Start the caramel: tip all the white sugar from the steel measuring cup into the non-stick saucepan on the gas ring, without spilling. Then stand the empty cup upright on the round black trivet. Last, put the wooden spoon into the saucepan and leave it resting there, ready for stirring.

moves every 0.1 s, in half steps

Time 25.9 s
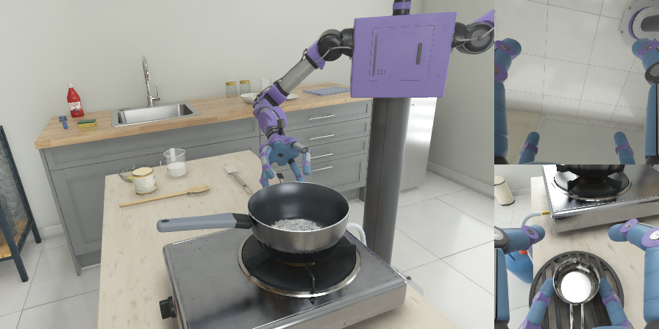C522 R525612476509549413426562527109t500427679i573500679m503556681r444496681 L783515460500600500403500526195t500610679i610500679m500390679r390500679

hold
hold
Rm496493499r508504499
Rm498497500r503502500
Rt500499500m500501500r499500500
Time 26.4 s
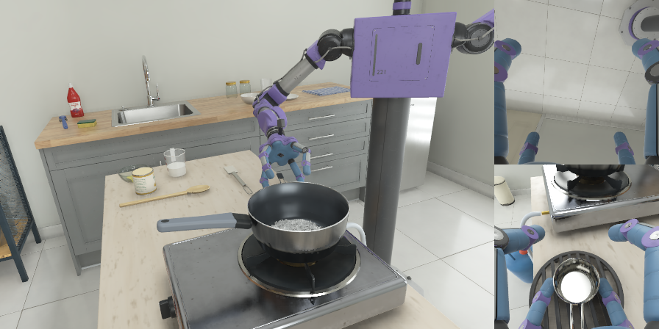C522 R525612476509549413426562527110t500427679i573500679m503556681r444496681 L783515460500600500403500526195t500610679i610500679m500390679r390500679

Rt500497500i503500500m500503500r497500500
Rt500495500i505500500m499505499r495500499
Rt500492500i509500500m498518498r482503498
Rt500496500i504500500m497520498r480504498
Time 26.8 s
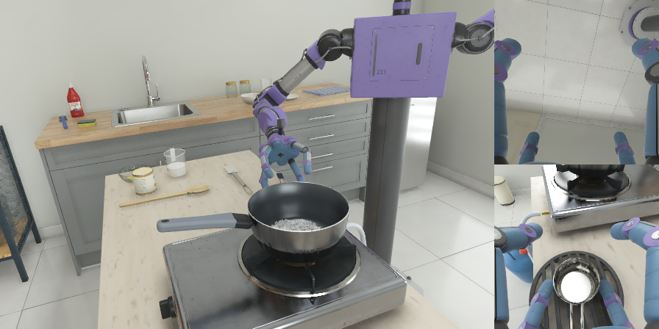C522 R525612476509549413426562527118t500423679i576500679m503560681r440495681 L783515460500600500403500526195t500610679i610500679m500390679r390500679

Rt500502500i498500500m498514498r486503498
Rm498505499r495502499
Rm499500500r500501500
Rr501501500
